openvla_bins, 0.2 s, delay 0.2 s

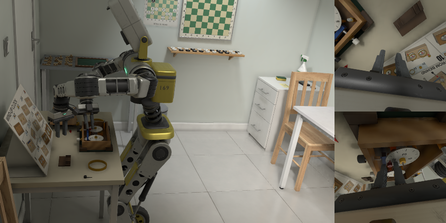R -401 81 1859, 18 96 -21, 89 -7 45, 17. L -491 102 1657, -11 92 37, -62 23 -75, 26. Base. Camera 854, 11 -92 -37

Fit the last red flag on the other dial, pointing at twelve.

124 111 124 135 156 142 63 121 122 148 134 77 107 61 128 128 128
